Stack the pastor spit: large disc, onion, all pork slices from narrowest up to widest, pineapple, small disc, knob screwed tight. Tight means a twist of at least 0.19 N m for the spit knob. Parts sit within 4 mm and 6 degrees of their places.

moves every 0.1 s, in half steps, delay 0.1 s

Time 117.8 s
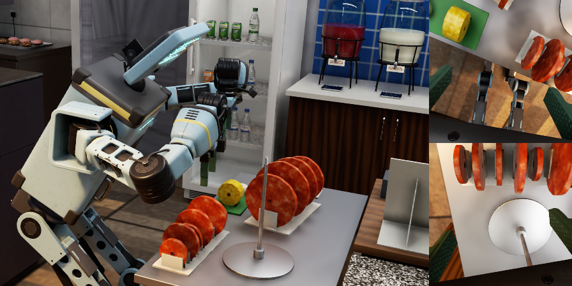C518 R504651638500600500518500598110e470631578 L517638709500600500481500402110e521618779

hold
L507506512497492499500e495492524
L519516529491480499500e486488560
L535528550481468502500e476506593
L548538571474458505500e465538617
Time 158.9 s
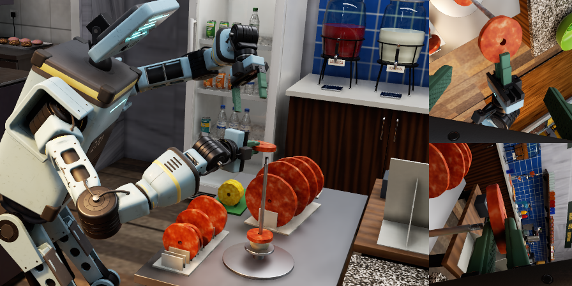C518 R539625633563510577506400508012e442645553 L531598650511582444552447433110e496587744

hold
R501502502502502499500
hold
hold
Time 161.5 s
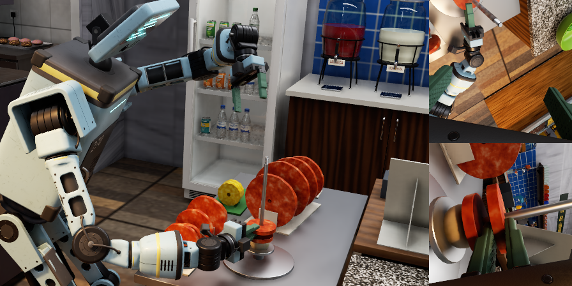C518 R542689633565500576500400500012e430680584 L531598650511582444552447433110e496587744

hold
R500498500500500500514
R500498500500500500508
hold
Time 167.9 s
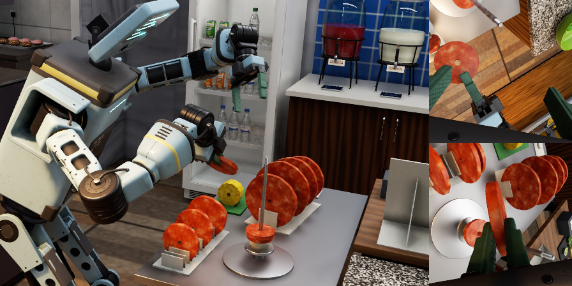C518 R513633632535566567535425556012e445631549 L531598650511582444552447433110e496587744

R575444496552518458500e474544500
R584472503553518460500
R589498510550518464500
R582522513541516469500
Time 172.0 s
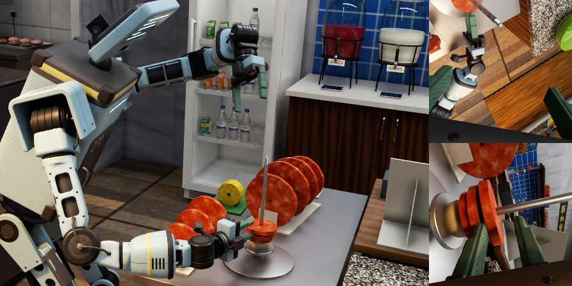C518 R536685627565504576502400503032e424680578 L531598650511582444552447433110e496587744

R458450548460472524500
R454442572455470526500
R453440583453470527500
R452442592451474527500
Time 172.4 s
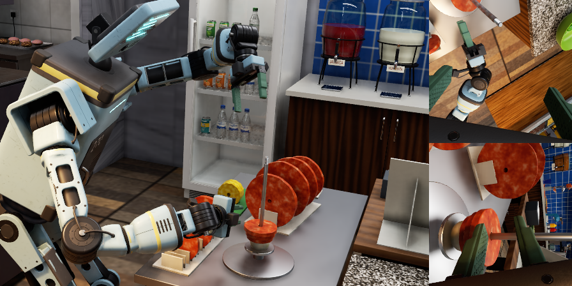C518 R527675635548535581514406532032e431664561 L531598650511582444552447433110e496587744

R454450596449480528500
R455462599446488527500
R455474599446494525500
R459494598443500524500
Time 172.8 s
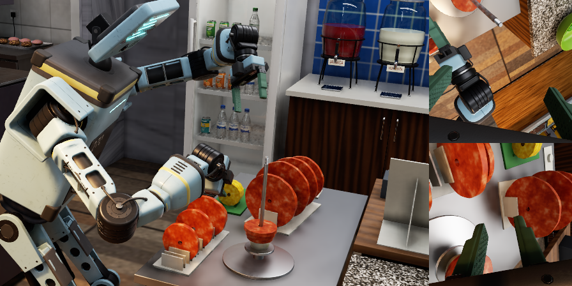C518 R517665656526571565524430567032e454650567 L531598650511582444552447433110e496587744

R465516591440506521500e600440627
R476542582438510522500e581448639
R489558570441510521500
R499560553452504520500
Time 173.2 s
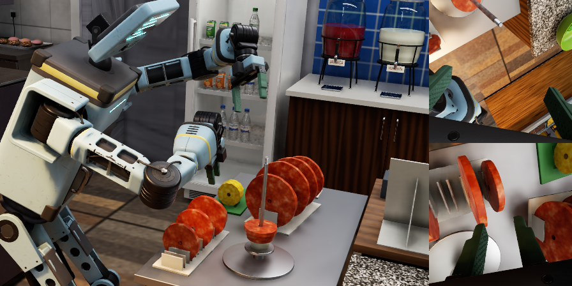C518 R510668677513596527537470588032e475638594 L531598650511582444552447433110e496587744

R507550536466500517500
R505530517482498510500
hold
R502500499500500500500
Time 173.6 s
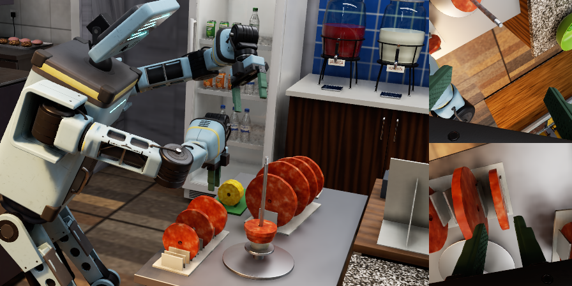C518 R510678686500600500539500592032e479635615 L531598650511582444552447433110e496587744

hold
hold
hold
hold
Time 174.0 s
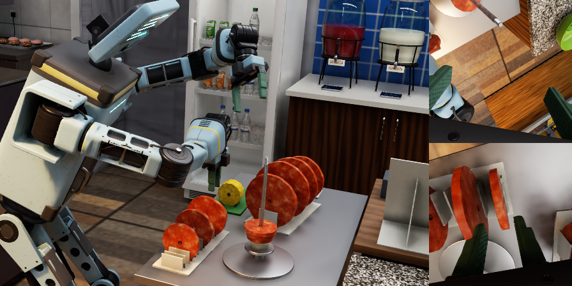C518 R510678685500600500539500592032e479635616 L531598650511582444552447433110e496587744

R498520501
R496540502
R498554501
R500556500500502500500
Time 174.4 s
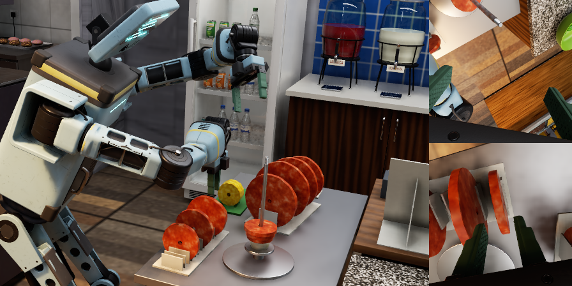C518 R509682686500600500539500592032e479637616 L531598650511582444552447433110e496587744

R500550500
R500536500
R500520500
Re501496497
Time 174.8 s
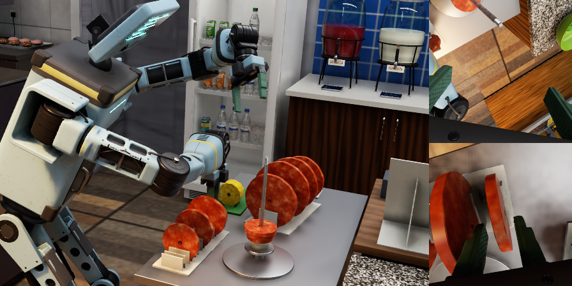C518 R509693686500600500540500591032e477642616 L531598650511582444552447433110e496587744

hold
R500498500500500500468
hold
R500500500
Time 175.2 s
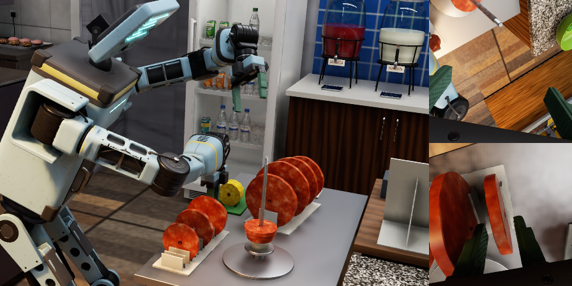C518 R510694686500600500540500592025e477642616 L531598650511582444552447433110e496587744

hold
hold
hold
R500472500
R500442500502500499500
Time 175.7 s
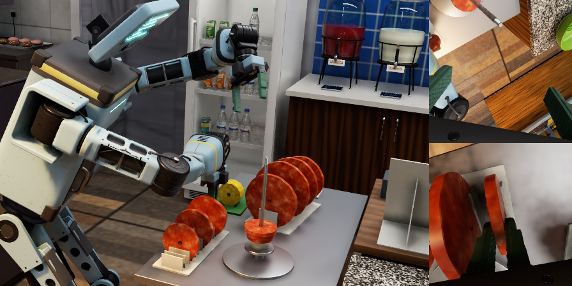C518 R510694686500600500540500592013e477642616 L531598650511582444552447433110e496587744

R504434500506500493500
R512442497512500486500
R522440484528502473500
R531432465541506463500
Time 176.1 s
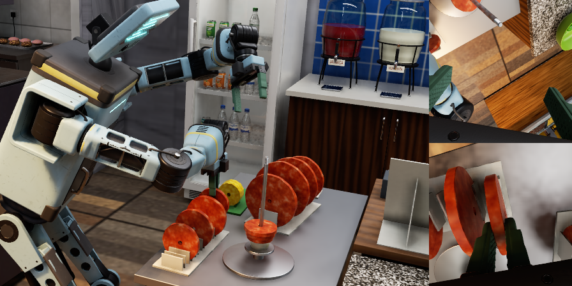C518 R511681685505600504540494591013e478637613 L531598650511582444552447433110e496587744

R535420455546512459500e473506381
R537410449547514458500e462506386
R539400449549516457500e455512393
R542398445549518457500e449518406
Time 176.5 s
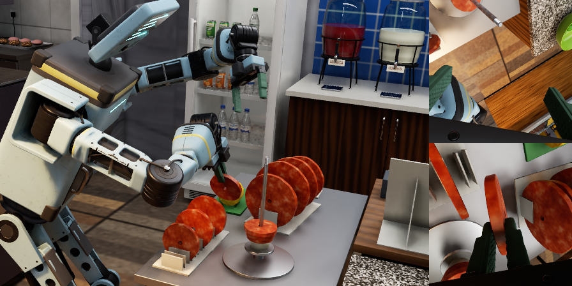C518 R519664676536587533539454580013e473639589 L531598649511582444552447433110e496587744

R542396441550518459500e443522418
R542392434550518459500e438524426
R539398429553516460500e433530435
R538410421553516460500e426538443
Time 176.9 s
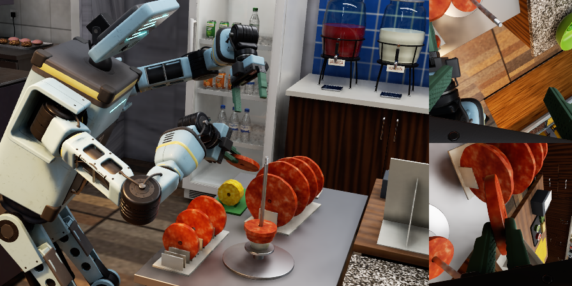C518 R528641662565554553527418550013e461643570 L531598650511582444552447433110e496587744

R537434408554514464500e418544450
R538460399552512469500
R532492406541510478500
R524510429525506487500
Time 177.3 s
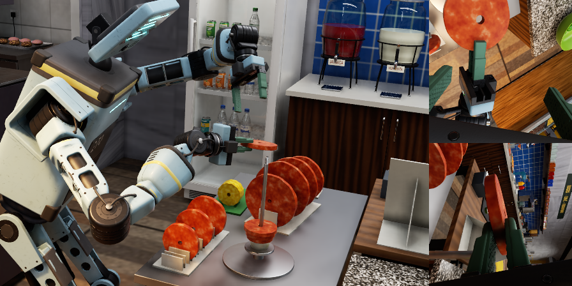C518 R536626642580512558506401512013e444651559 L531599650511582444552447433110e496587744

R514512461511504495500
R506506489504502498500
R503502501
hold
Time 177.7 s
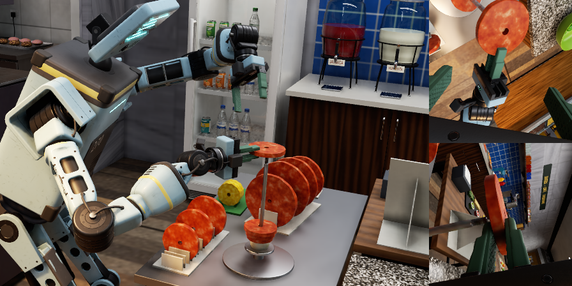C518 R539628633582500557500400500013e438654556 L531598650511582444552447433110e496587744

R500500500
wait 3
R500502500
hold
hold
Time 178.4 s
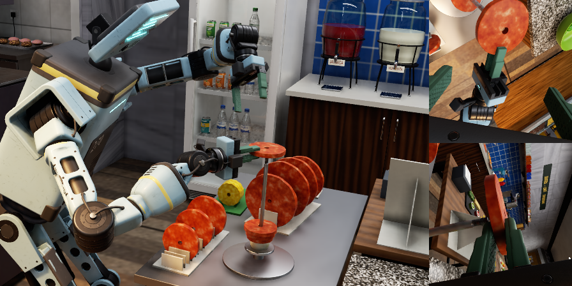C518 R539628633582500557500400500013e438654556 L531598650511582444552447433110e496587744

hold
R501512497
R503528497
R503538497
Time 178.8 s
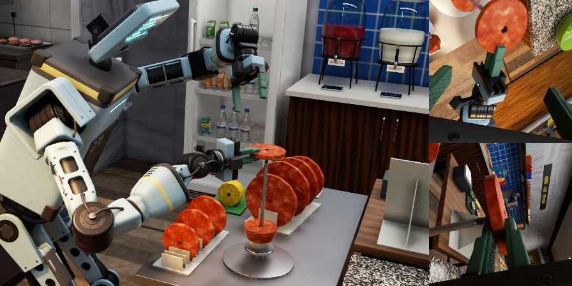C518 R539630632582500557500400500013e437655556 L531598650511582444552447433110e496587744

R501542497
R500556500
R500572500
R500586500
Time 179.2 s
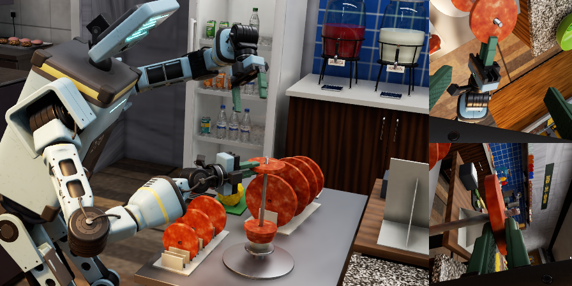C518 R540641632582500557500400500013e434658557 L531598650511582444552447433110e496587744

R500594500502500499500
R500598500
R497598499
R499596498
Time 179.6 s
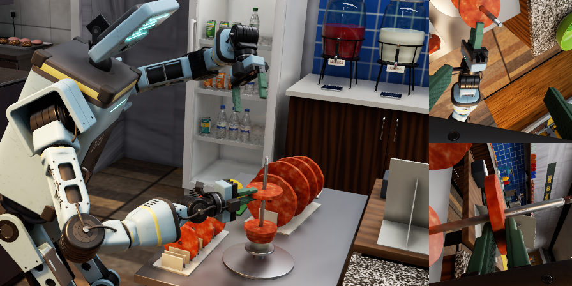C518 R540662632582500557500400500013e430664560 L531598650511582444552447433110e496587744

R500592500
R500572500
R499550498500500500514
R500526500500500500507
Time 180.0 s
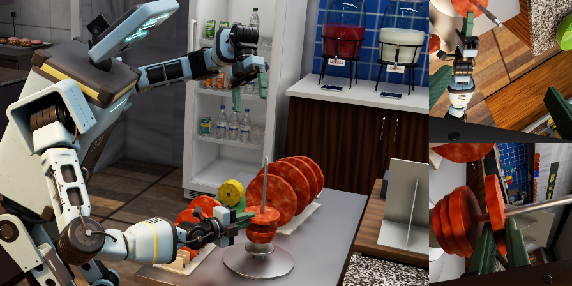C518 R540680632582500557500400500014e428667563 L531598650511582444552447433110e496587744

hold
hold
R500500500
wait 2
R479500487
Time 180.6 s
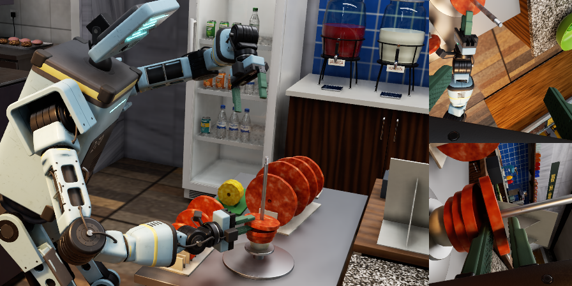C518 R540682632582500557500400500020e429668564 L531598650511582444552447433110e496587744

R460500473498500501512
R455502471492498508500
R459502480485496515500
R457506492471490528500
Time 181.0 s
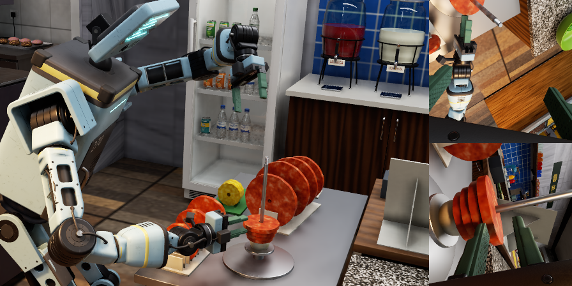C518 R533682628582503557502400503032e423666559 L531598650511582444552447433110e496587744

R454506500460486539500
R452502501455484543500
R448504505454482546500
R446500506454480546500e547426482
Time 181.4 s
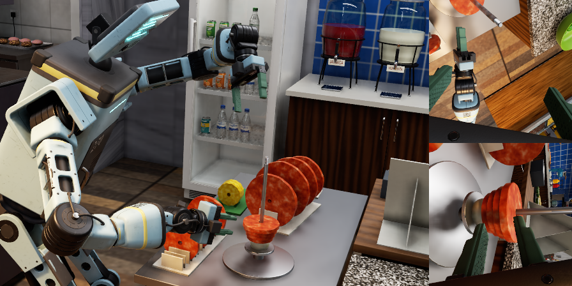C518 R523683627571538559525408529032e425649547 L531598650511582444552447433110e496587744

R447498507455478547500e551446498
R446496510458476548500
R445494508459474548500
R444494506460474550500
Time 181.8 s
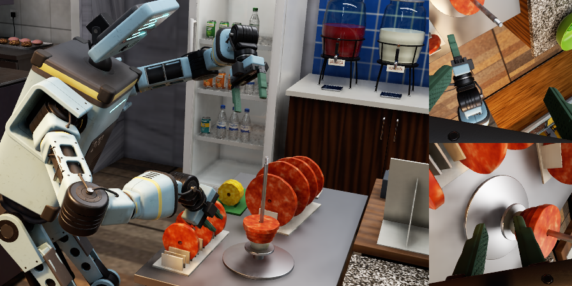C518 R511683629543576548546436561032e436636546 L531598650511582444552447433110e496587744

R446492506461474551500
R446492506463472551500
R448492505465474550500
R456494504470478543500e562476550
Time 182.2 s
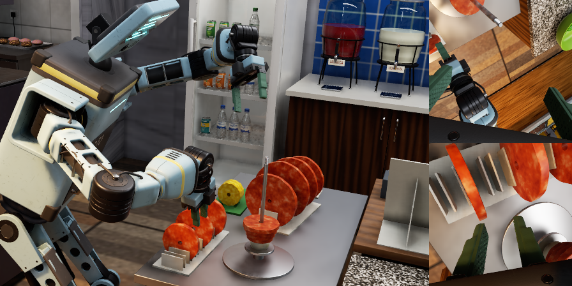C518 R499681630503596528548474584032e451631553 L531598650511582444552447433110e496587744

R467496503479484533500e547476539
R483498501488490518500e527486523
R496500500
hold
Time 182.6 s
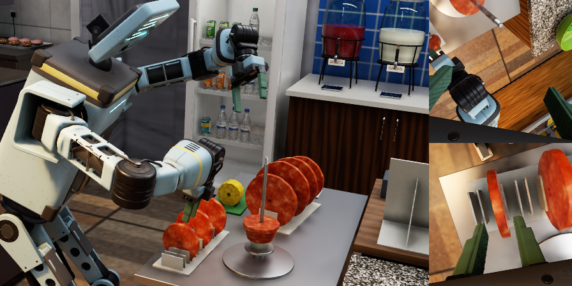C518 R492680631477597511540499592032e460627561 L531599650511582444552447433110e496587744

hold
R495526504
R492550506
R489554505
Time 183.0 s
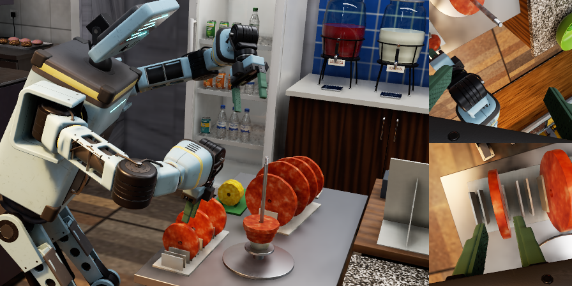C518 R491684631476597510540500592032e460630562 L531598650511582444552447433110e496587744

R491542504
R493524503
R498508501
R500500500500498500500
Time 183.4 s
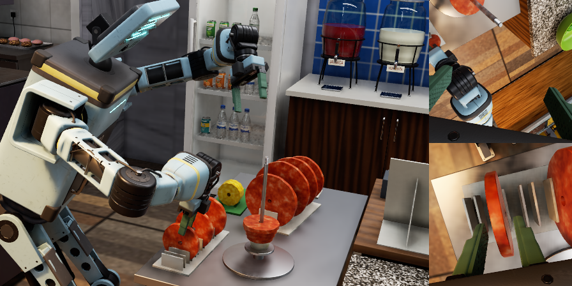C518 R489691632476597510540500592032e459633562 L531598650511582444552447433110e496587744

R500500500500498500468
R500500500500500500500
hold
hold
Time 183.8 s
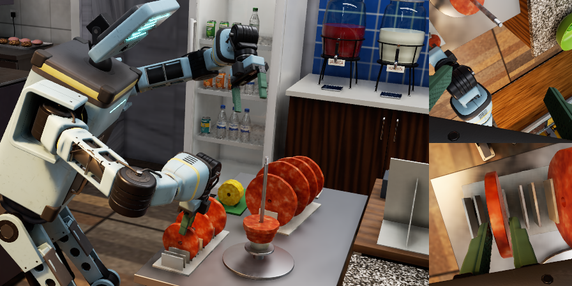C518 R489692632476597510539500592015e459633562 L531598650511582444552447433110e496587744

hold
hold
R500470500
R503438501502500499500
R509420505511496495500
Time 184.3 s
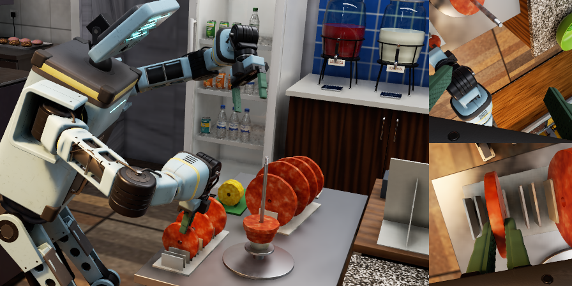C518 R489689632476597510539500592012e460632562 L531598650511582444552447433110e496587744

R515412511525492492500e489466479
R534398518544490486500e475470467
R549388514557490480500e467480464
R555392511562492476500e466494467
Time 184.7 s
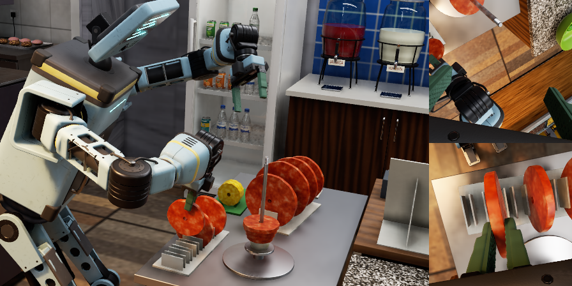C518 R493670634482595526534481592012e457625557 L531598650511582444552447433110e496587744

R559394512561496474500
R560400514560500472500
R562404513561504470500
R562412508559508470500
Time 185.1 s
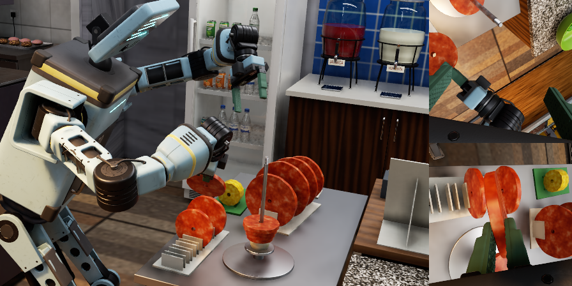C518 R505647636496575566522436574012e451625552 L531598650511582444552447433110e496587744

R565420505557514469500
R569432499555522470500
R574446490554528473500e480546504
R580466479551534476500e480552509
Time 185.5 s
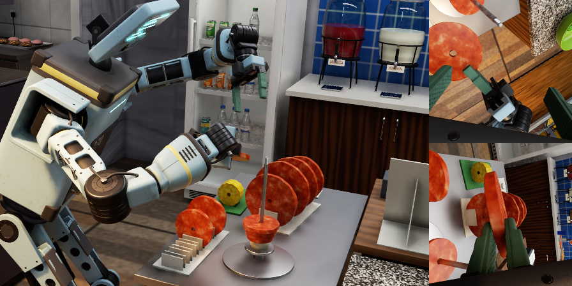C518 R521628637521534592508406533012e446635551 L531598650511582444552447433110e496587744

R584488468544542481500
R575510466532540489500
R559520470521534493500
R532516484511520495500
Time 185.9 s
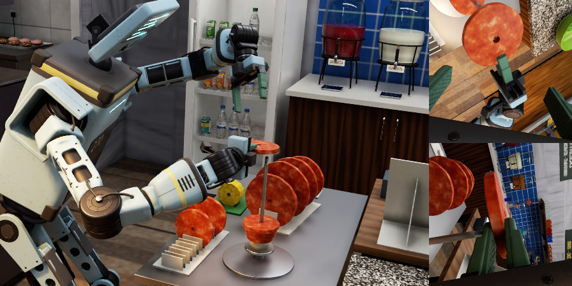C518 R537626631547505588501400505012e443644553 L531598650511582444552447433110e496587744

R509508496504508498500
hold
hold
hold
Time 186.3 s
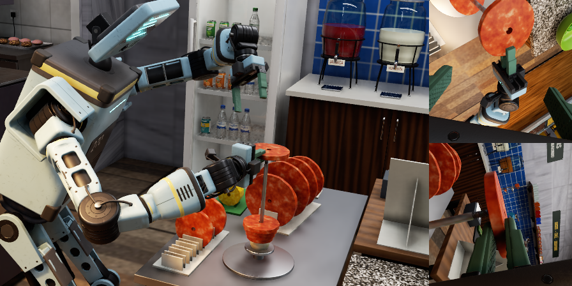C518 R541628629555500583500400500012e442647555 L531598650511582444552447433110e496587744

hold
R499498503
hold
R501498502
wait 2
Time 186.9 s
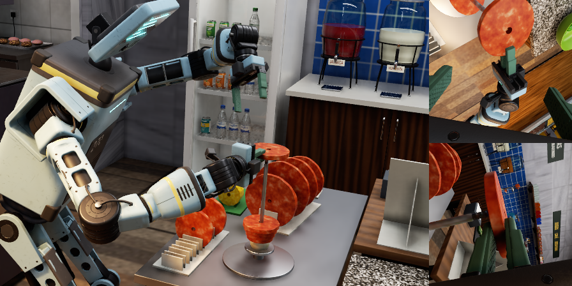C518 R541628629555500584500400500012e442647555 L531598650511582444552447433110e496587744

hold
R497512503
R494524507
R496534506
R499538503
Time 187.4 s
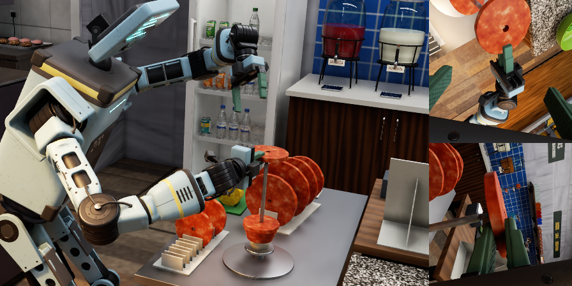C518 R540631630555500584500400500012e441650556 L531598650511582444552447433110e496587744

R500552500
R500566500e487532514
R498580501
R500588500
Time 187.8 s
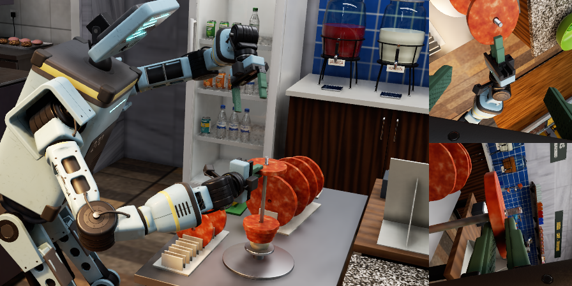C518 R540642630555500584500400500012e439655558 L531598650511582444552447433110e496587744

R500594500
R500596500
R500592500500500500500
R501584502e495528530
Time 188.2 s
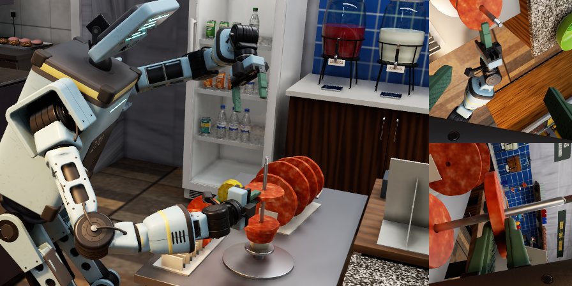C518 R540665630555500584500400500012e435668568 L531598650511582444552447433110e496587744

R501568502e499520522
R500548500498500501515e500516520
R500526500498500501508e498508512
R500506500
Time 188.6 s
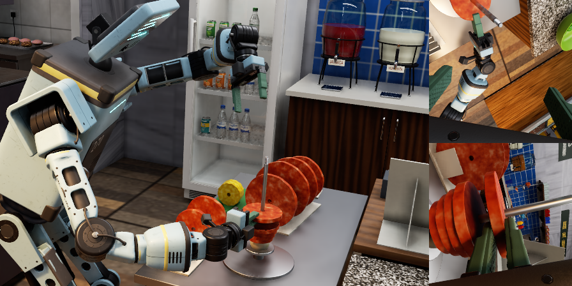C518 R540678630555500584500400500012e435671571 L531598650511582444552447433110e496587744

hold
hold
hold
hold
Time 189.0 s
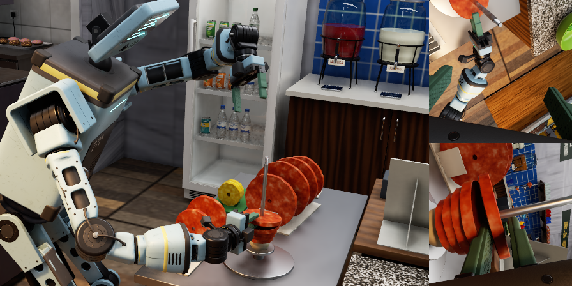C518 R540679630555500584500400500021e435671572 L531598650511582444552447433110e496587744

hold
hold
hold
R501500497
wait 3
R488500481
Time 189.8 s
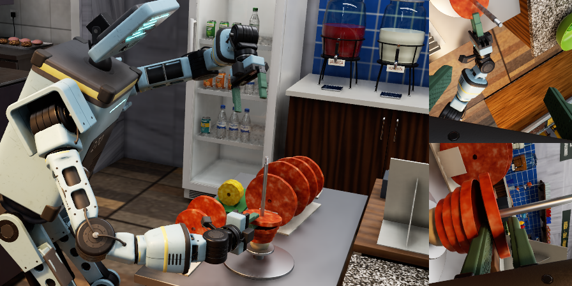C518 R540679630555500584500400500021e435671572 L531598650511582444552447433110e496587744

R475500463500500500512
R470502461494498502500
R471502473486496508500
R467502494472492516500
